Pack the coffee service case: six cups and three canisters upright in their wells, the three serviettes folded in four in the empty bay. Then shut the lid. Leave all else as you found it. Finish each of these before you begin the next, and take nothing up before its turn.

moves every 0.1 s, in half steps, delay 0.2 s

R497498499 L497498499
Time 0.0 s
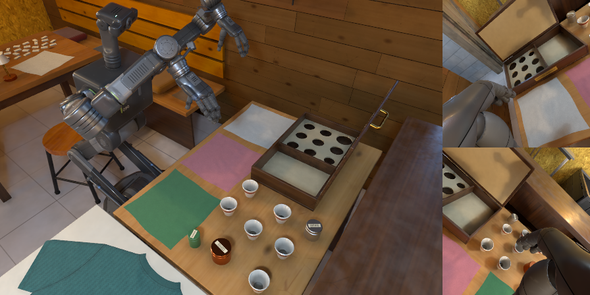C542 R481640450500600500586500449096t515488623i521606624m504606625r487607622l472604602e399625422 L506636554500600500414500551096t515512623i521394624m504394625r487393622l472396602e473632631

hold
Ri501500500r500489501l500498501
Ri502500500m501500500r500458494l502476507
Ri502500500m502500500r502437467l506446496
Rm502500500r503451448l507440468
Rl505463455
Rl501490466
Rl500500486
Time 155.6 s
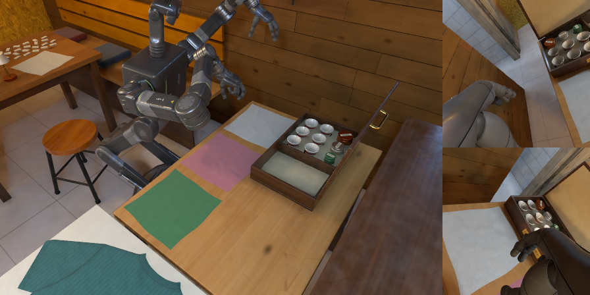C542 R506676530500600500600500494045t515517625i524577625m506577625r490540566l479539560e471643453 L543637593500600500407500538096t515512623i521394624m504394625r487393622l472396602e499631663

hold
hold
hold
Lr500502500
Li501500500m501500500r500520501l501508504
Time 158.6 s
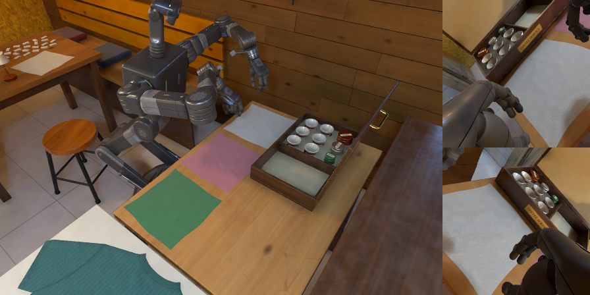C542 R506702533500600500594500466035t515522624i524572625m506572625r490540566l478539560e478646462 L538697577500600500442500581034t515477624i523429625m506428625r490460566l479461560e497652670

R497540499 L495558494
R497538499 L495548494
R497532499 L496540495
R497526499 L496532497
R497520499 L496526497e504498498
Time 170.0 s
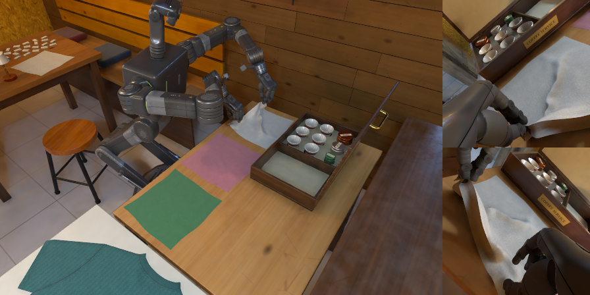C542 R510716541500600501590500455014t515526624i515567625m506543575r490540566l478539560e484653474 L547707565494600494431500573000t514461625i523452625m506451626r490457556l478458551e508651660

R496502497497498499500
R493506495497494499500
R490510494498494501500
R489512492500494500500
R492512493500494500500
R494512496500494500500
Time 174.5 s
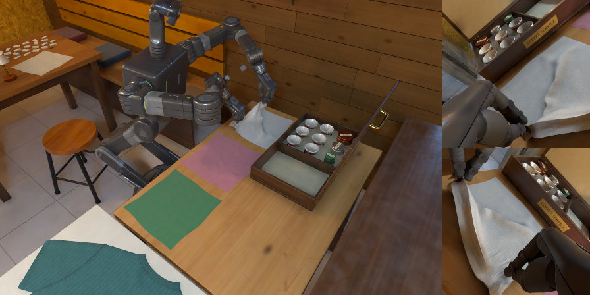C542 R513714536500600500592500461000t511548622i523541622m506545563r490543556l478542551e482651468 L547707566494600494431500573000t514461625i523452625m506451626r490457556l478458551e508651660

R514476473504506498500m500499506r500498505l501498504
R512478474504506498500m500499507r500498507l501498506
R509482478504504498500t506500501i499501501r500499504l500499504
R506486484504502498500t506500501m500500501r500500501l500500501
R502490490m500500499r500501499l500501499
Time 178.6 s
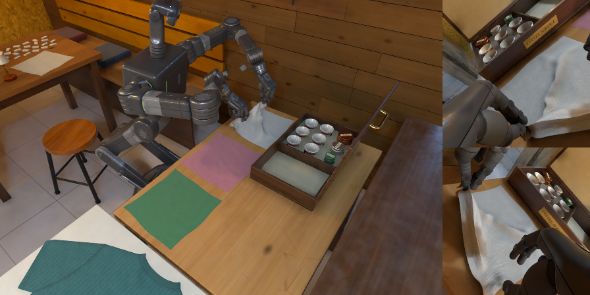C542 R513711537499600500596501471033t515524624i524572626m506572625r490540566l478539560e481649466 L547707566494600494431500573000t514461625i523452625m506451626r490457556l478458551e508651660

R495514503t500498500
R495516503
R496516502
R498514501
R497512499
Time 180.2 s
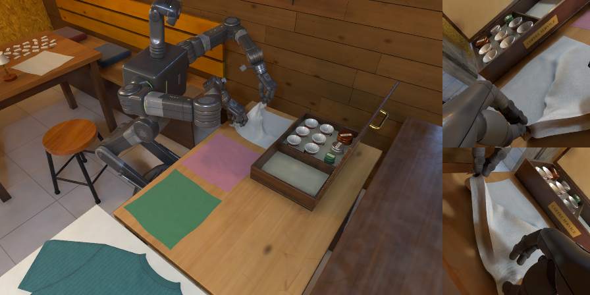C542 R512719538500600500596500472034t515522624i524571626m506571625r490540566l478539560e482653468 L547707566494600494431500573000t514461625i523452625m506451626r490457556l478458551e508651660

hold
hold
R501502497t500502500i500497500m500497500
R503504496t500504500i500495500m500495500
R503504496i500495500m500495500
R503504496t500504500i500495500m500495500
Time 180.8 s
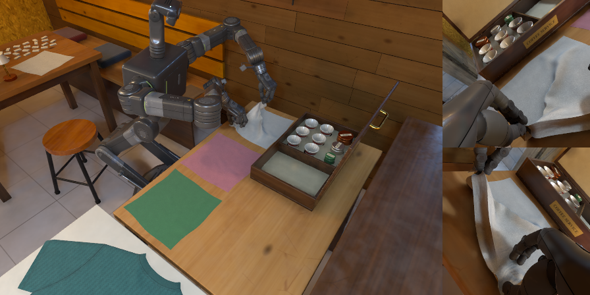C542 R512720539500600500596500472033t515523624i524570625m506570625r490540566l478539560e482654468 L547707566494600494431500573000t514461625i523452625m506451626r490457556l478458551e508651660

R503504496t500504500i500495500m500495500
R504504494t500504500i500495500m500495500
R502504495t500504500i500495500m500495500
R503504496t500504500i500495500m500495500
R503504496t500504500i500495500m500495500
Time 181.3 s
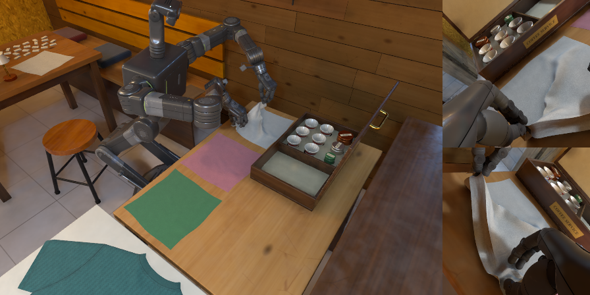C542 R514720538501600500596499472020t515527624i524563625m506562625r490540566l478539560e482654468 L547707566494600494431500573000t514461625i523452625m506451626r490457556l478458551e508651660

R503504496t500504500i500495500m500495500
R503504496t500505500i500495500m500495500
R503504496t500505500i500494500m500495500
Rt500505500i500494500m500495500
Rt500506500i500494499m500495500
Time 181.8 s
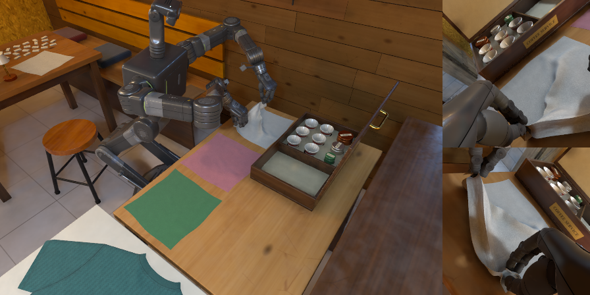C542 R515720538500600500596500472006t515533625i524554626m506554626r490540566l478539560e482654468 L547707566494600494431500573000t514461625i523452625m506451626r490457556l478458551e508651660

Rt500506500m500495500
Rt501507498i499495498m500497498
Rt502519493i497490496m499491495r500500498l501500498
Rt503530488i495485494m498486492r500500497
Rt504532486i494484493m498484491r500500497l501500497
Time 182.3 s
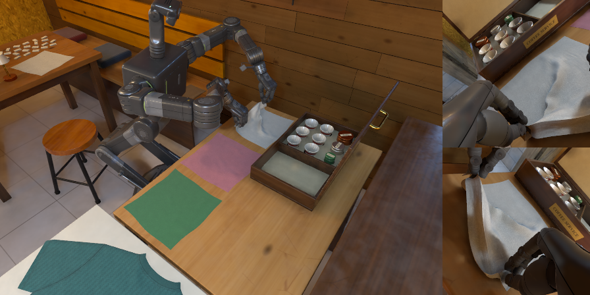C542 R516720538500600500596500472000t515535625i525550626m506550626r490540566l478539560e482654467 L547707566494600494431500573000t514461625i523452625m506451626r490457556l478458551e508651660

Rt504532486r500500497
Ri498484493r500500497l501500498
Rr500500497l500500498
Rr500500497l500500498
Rl500500498
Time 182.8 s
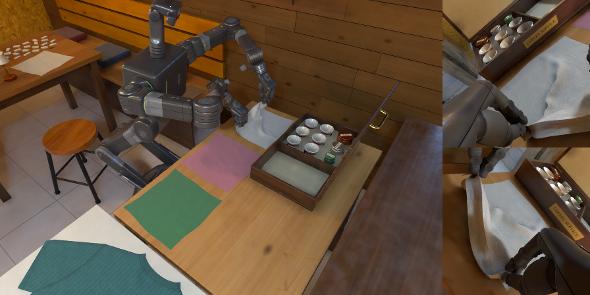C542 R516720538500600500596500472000t515535625i523549625m507549626r490540561l479540556e482654468 L547707566494600494431500573000t514461625i523452625m506451626r490457556l478458551e508651660

Rr500501497l500501498
R496504497l500501498
R498498496l500501498
R498488496r500501499
R500476496l500501499
R501468493r499501499
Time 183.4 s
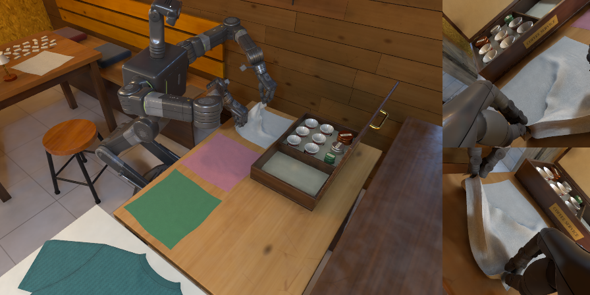C542 R516720538500600500596500472000t515535625i524548625m507549626r490541557l478541552e482654467 L547707566494600494431500573000t514461625i523452625m506451626r490457556l478458551e508651660

R501466488502502499500r499501499
R504468485502504499500r500501499
R504470480504508498500r500501499
R504474476504512498500
R503476474504512498500
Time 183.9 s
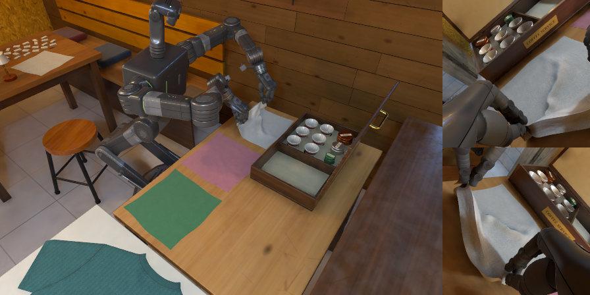C542 R517713535501600501595500470000t515535625i524548625m507550626r490542556l478542551e480649464 L547707566494600494431500573000t514461625i523452625m506451626r490457556l478458551e508651660

R503478474504512500500
R503482479504510500500
R502486481502508499500
R499490489
R497494495500502500500
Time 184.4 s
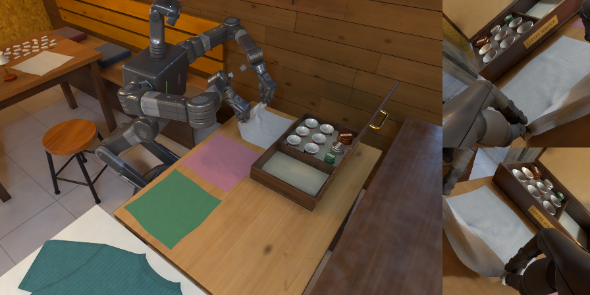C542 R518708530501600504592500461000t515535625i524548625m507550626r490543556l478542551e478648460 L547707566494600494431500573000t514461625i523452625m506451626r490457556l478458551e508651660

hold
hold
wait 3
R502496490504504498500 L504494494500498500500
R508492480505508497500 L510490488499496503500
R513488472505512497500 L517488485499494503500
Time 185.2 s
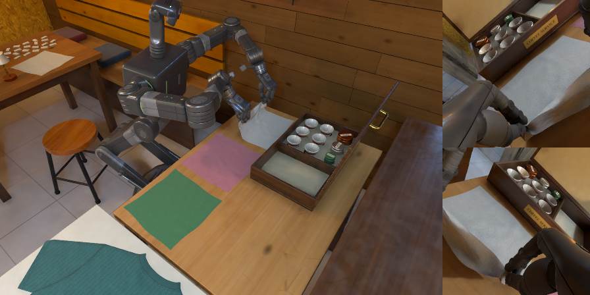C542 R518707528502600504591500459000t515535625i524548625m507550626r490543556l478542551e477648459 L547707566494600494431500573000t514461625i523452625m506451626r490457556l478458551e509651660

R514488469505512497500 L521490483498494501500
R516490468505514496500 L522492481498494501500
R517494467506514495500 L523494480496492502500
R520496468505510497500 L523496480e518490473
R523498469504506498500e489514483 L526498481498496501500
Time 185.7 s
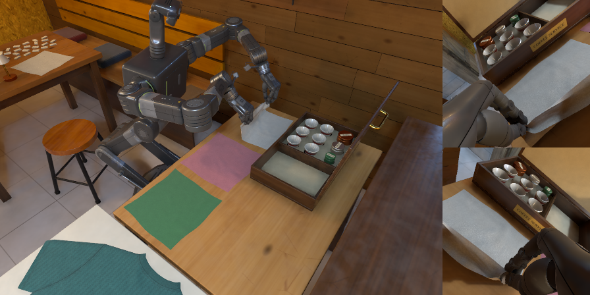C542 R522705522505600508587500451000t515535625i524548625m507550626r490543556l478542551e474648455 L552705562493599493428500570000t514461625i523452625m506451626r490457556l478458551e512650656

R524500471e491512486 L525500479
R523506473 L525504479
R524506475 L525504479
R524510475 L526508481
R524512475 L526512481
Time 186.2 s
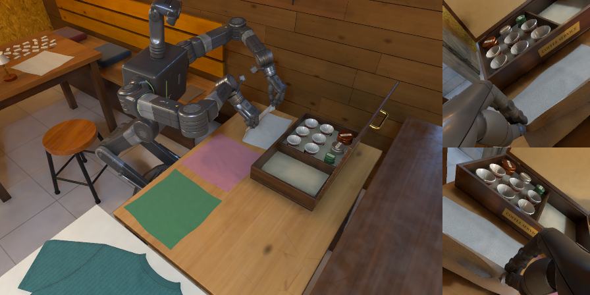C542 R529706515507599511585500447000t515535625i524548625m507550626r490543556l478542551e471650451 L559706556492599491426500567000t514461625i523452625m506451626r490457556l478458551e517648649

R524514477 L526514481
R523518478 L524518481
R521520479 L523518482
R520522481 L519522484
R518524482 L519522484
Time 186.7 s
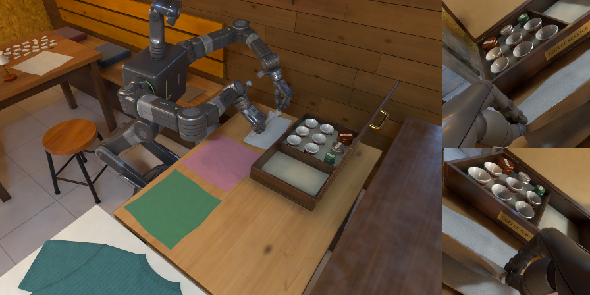C542 R535709510507599511585500447000t515535625i524548625m507549626r490543556l478542551e471652449 L566709551492599491426500567000t514461625i523452625m506451626r490457556l478458551e520649644

R514526484 L516526488
R511526486 L514524489
R510520488 L510520493
R506514490 L506514495
R502508495 L504506498e503496492
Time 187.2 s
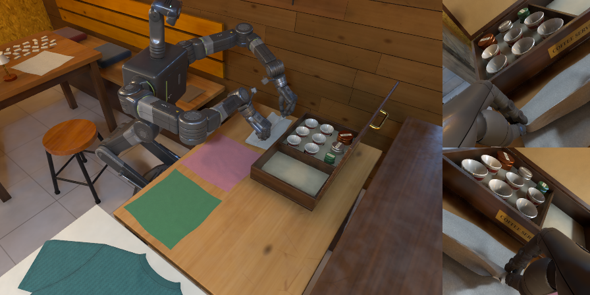C542 R540716506506599511585500447000t515535625i524548625m507549626r490543556l478542551e471656449 L570716548492599491426500567000t514461625i523452625m506451626r490457556l478458551e523652638

L500502500
hold
hold
hold
Rt503529488i496488495m498488492r500500501 Lt504472488i496512495m499511493r500500501l500501501
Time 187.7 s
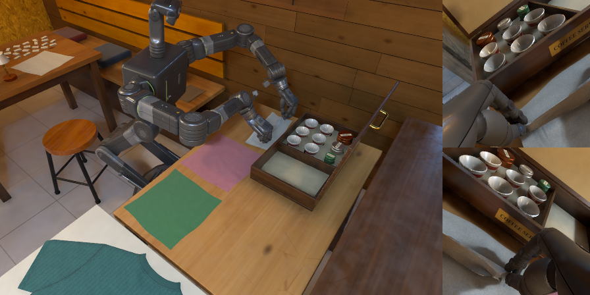C542 R541718505507599511585500447000t515535625i524548625m507549626r490543556l478542551e471657449 L572718547492599491426500567000t514461625i523452625m506451626r490457556l478458551e524652637

R498498496t502513494i500503500m499501496r500498503l501499503 L500496500t502488494i500497500m500499497r500501502l501502502
R500498496t501495499i500515501m500515499r500498506l501498507 L501496497t502508499i502486501m502483500r500501505l501501505
R502498495t501488500i499521501m501520500r500498508l500498505 L503496496t502515499i503481501m501479500r500502505l501502505
R504498494t500484501i499519499m500517501 L504498494t500518501i501482499m501482501
R505496493t499491500i499511499m500508500r500500504l500500502 L507498492t500510501i500489499m500492500r500500502l500500502
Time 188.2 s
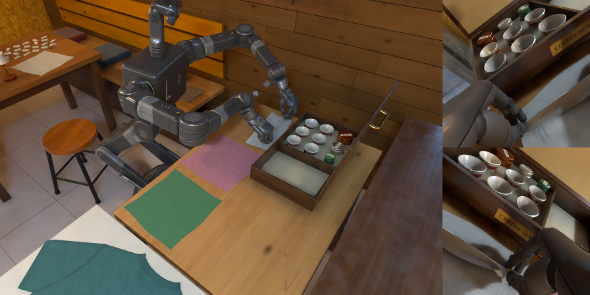C542 R542718505507599510584500446013t516532624i524560626m506563625r490540562l479540557e471657449 L572718546492599491426500567013t515467624i523440626m506437625r490458561l479460555e524652636

R507494492m500502500 L509496491t500503500i500497499m501499500r500500502l500500502
R509492491 L509492491r500500502
R511490490i500499500l501500501 L508490489r500500502l500500502
R511488490 L508488489r500500502
R511482490 L506482490
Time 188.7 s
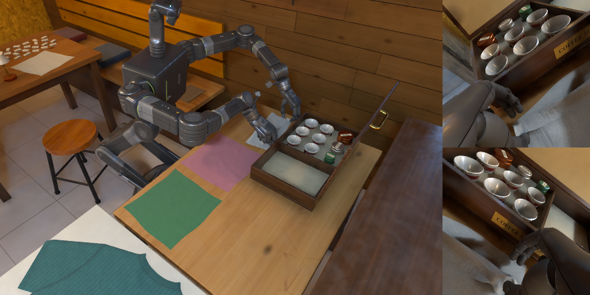C542 R544717503506599511585500447030t515523624i523570625m506568625r490540566l478539559e471657449 L575717545492599491426500567031t515476624i524430625m506430625r490459564l478461558e525652634

R510472488m500505501 L507474492r500501501
R508460489m500507501 L505464496r500501501
R505452491m500509501 L499458498
R500446496m500510501 L494452501
R493452503m500506501 L488456503
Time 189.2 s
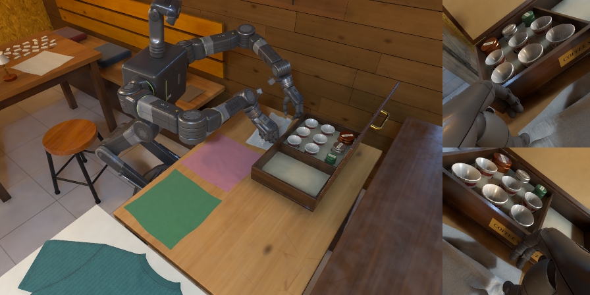C542 R545712502506599510585500447029t515523624i523569625m506565625r490540566l479539559e470655449 L577712543492599491426500567031t515476624i524430625m507430625r490460566l478460559e526651632

R488460508m500500501 L487460506
R486470509m500497500 L488468508
R491482504 L491482504
hold
hold
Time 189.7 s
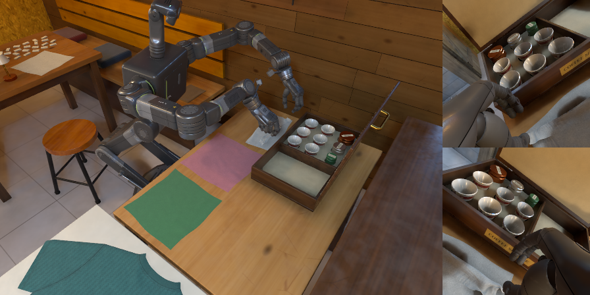C542 R544702503507599510585500447032t515523624i523569625m506571626r490540566l479539559e470649449 L575702545492599491426500567031t515476624i524430625m507430625r490460566l478460559e524647635

Rm500499500
hold
R492498502 L492498502e498492501
R487500506498498501500 L485500505502500499500
R480502510498496501500 L475500512
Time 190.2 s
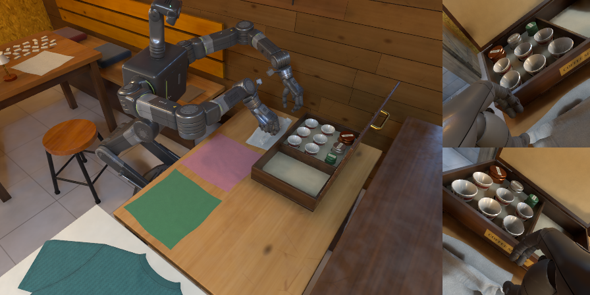C542 R544702503507599510585500447031t515523624i523569625m506570625r490540566l479539559e470649449 L574703545492599491426500567031t515476624i524430625m507430625r490460566l478460559e524647635

R472506516496494502500 L464504517503502496500
R468508516496492502500 L459506520503502496500
R465508519495492503500 L454508520505502496500
R467510518495492503500 L454510520
R469512519496490502500 L458512518503502496500
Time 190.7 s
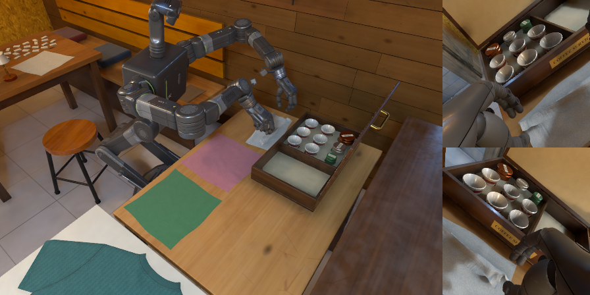C542 R537704507505600508587500451031t515523624i523569625m506570625r490540566l479539559e469649449 L566704549494600494427500568031t515476624i524430625m507430625r490460566l478460559e521647641

R474518515497492504500 L467518514504502498500
R480522510 L478522509
R488522503 L487522504
R494516501 L492518502
R497510499 L497510499e501496497
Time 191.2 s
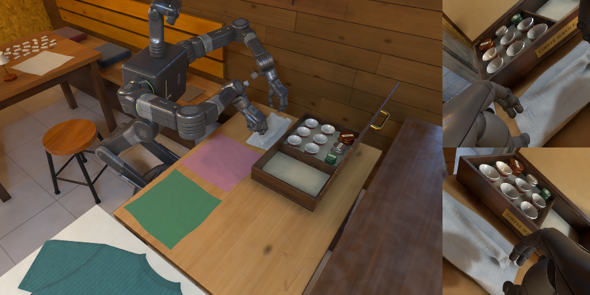C542 R532709510502600505590500456031t515523624i523569625m506570625r490540566l479539559e470650449 L560709552496600496428500569031t515476624i524430625m507430625r490460566l478460559e519648645

Le501492497
hold
hold
L497496499
Rt500501501i500499500m500499500 Lt500499500i500501500m500501500
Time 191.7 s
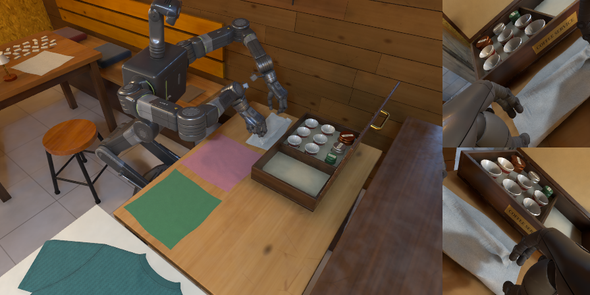C542 R532711510502600506590500456031t515523624i523569625m506570625r490540566l479539559e470652449 L559711553496600496428500569031t515476624i524430625m507430625r490460566l478460559e519648645

R500502504501498497500t501503500m500498499 L496502500t500495499i500502499m500502499r500500499
R503508510501496497500t501512498i500494499m500493498r500500498l500500499 L496508500498500501500t500499500i500501500m500501500r499500500
R503514516502494499500t500503500i500499500m500498500r499500500l500500501 L496514500498502501500t500494499i500502500m500503499r500500499
R507514519504494498500t500498501m500502501r500500501 L498514501498502501500t501488497i499506499m500506498r500500497l501500498
R507516519504494498500i500503501m500503501r500500501 L498514501498502501500t500502501i500500501m500499501r500500501l501500500
R505516520504494498500 L496516502496502502500i500498501
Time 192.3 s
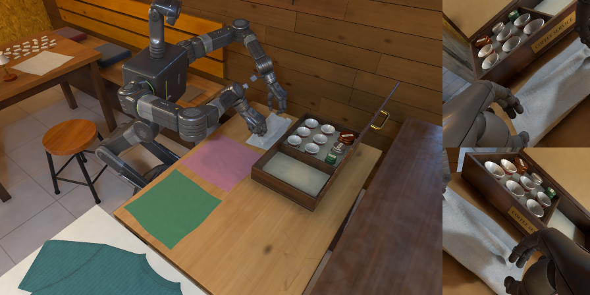C542 R533713512503600506591500458019t515531623i523566625m506565624r490540565l479539559e471653450 L559713553495600495428500569026t515473624i524432625m506432625r490460566l478460559e519649646

R503518516 L496518500r500500502
R503518512503496496500 L496520500498502501500m500499500
R501518506 L497518499
R499516503 L497516499
R498512501500500500500 L497512499
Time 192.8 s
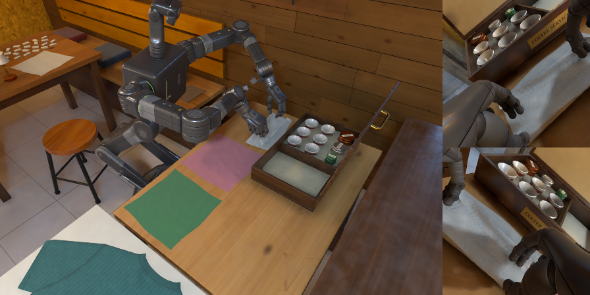C542 R535718517504599509593499462027t515526625i523569626m506568625r490540566l479539560e473657452 L559718553494600493429500571028t515475625i523432626m507432625r490460566l479460559e519652646

R497508499 L497508499
R499504498 L497504499
R497502499
Rm500501501
hold
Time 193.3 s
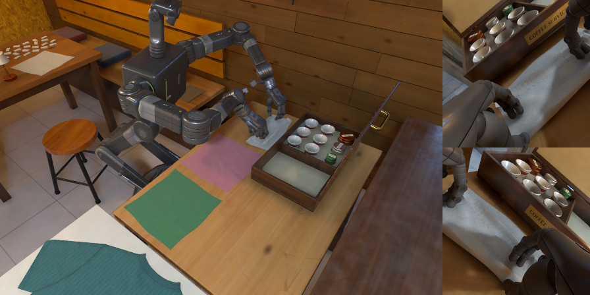C542 R535720517505599509593499462027t515526625i523569626m506567625r490540566l479539560e473658452 L559720553494600493429501571028t515475625i523432626m506432625r490460566l479460559e519653646

Rm500502501
R497502499t500506500i500494500m500496501 Lt500494500i500506500m500504501
R499504498 L499504498
Rt500506500i500494500 Lt500494500i500506500m500505500
R499504498t500506499i500494499m500496500 L499506498t500495500i500506500m500505500
R499504498t500505500i500494500m500496501 Lt500495500i500506500m500505500
Rt500505500i500494500m500496501 L499504498t500494499i500507499m500505500
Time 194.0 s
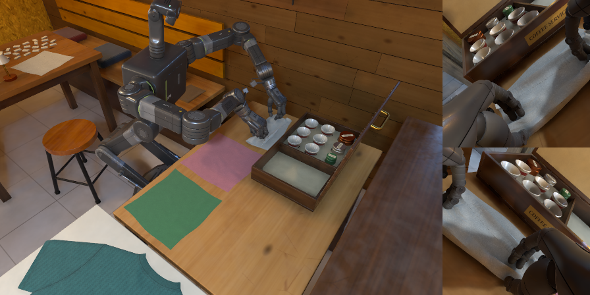C542 R535720517505599509593499462017t515531625i523563626m506563625r490540566l479539560e473658452 L559720553494600493429501571019t515470625i523438626m507436625r490460566l479460559e520653646

R499504498t500504500i500495500m500496501 Lt500493499i500507499m500505500
R499504498t500506500i500494500m500496501 L501504497i500506499m500505500
R499504498t500506500i500494500m500496501 Lt500495500i500505500m500505500
R499504498t499506500i500493499m500496501 L500504500t500495500i500505500m500504501
Rt499508499i500493498m500495500 Lt500498499i500505499m500505500
